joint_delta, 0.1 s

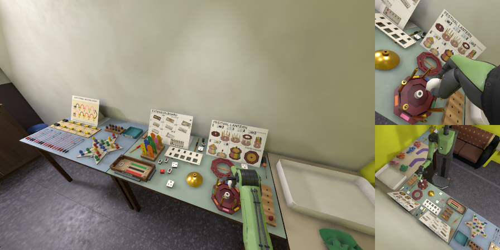R joints 13 5 104 -81 8, 544 -197 962, -1 0 -100, 99 -14 -1, 16, tips 15 24 124, 15 66 125, 7 45 63, -10 42 56. Torso joints 837. Base. Camera 138 9 1609, 81 8 -58, 10 -99 0

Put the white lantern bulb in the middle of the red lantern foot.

R473497450582500485t501514497i502487496m500500500r500499500 B500500500
